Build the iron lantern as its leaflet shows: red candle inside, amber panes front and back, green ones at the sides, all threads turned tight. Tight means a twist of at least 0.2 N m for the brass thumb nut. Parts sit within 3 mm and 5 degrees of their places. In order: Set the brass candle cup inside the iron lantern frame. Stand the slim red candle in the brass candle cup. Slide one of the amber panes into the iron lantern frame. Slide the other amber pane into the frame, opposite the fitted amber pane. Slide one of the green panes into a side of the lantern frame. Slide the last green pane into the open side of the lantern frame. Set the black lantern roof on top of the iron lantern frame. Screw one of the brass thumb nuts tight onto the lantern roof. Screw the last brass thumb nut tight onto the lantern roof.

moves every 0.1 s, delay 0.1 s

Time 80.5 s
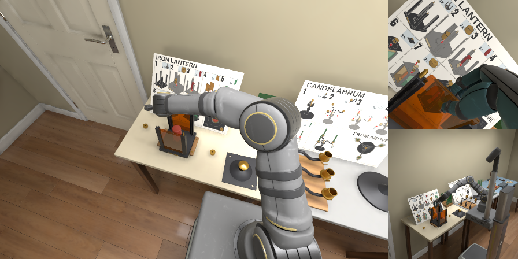C556 R485645369504599511534489593000t512535604i521545605m505546605e536567297 E516556

Ri495483491
hold
hold
Rt504524488i496487494m500487493
Rt501509497i499496498m500495498
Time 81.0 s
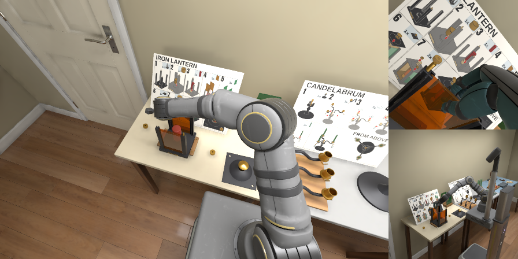C556 R485648369504599511534488593000t512535604i521545605m505546605e535568298 E516556

Rt500499500i501500500m501500500
Rt501499500i501501500m502501500
Rt501498500i500502500m501502500
Rt500498500i500502500m500502500
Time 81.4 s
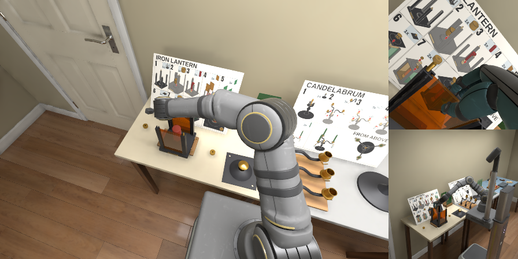C556 R485648369504599511534488593002t512533605i521547605m504547606e535568298 E516556

Rt500493500i500505500m500506500
Ri500505500m500506500
Ri500503500m501503500
Rm501500500
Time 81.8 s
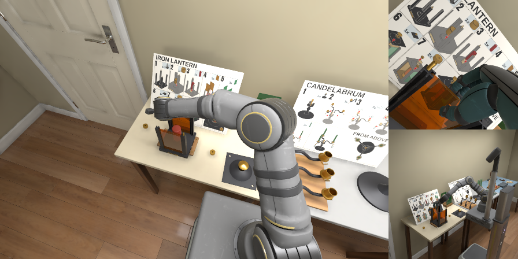C556 R485648369504599511534489593012t512528605i520551605m504553605e535568298 E516556

hold
hold
R502488500t500497500i500503500m500502500
R504476500t500498500i500502500e508492494
R513466500t500497500i500504500m500504500e515484489
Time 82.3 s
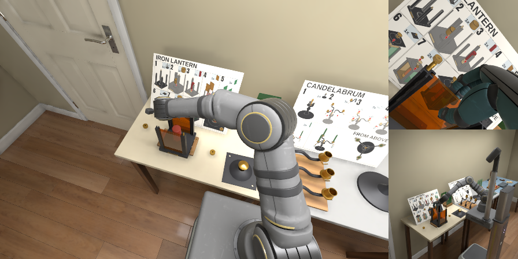C556 R485648369504599511534489593015t512525605i520553605m505553605e535568298 E516556

R526463500
R544468501500499500500
R558476501
R568485501
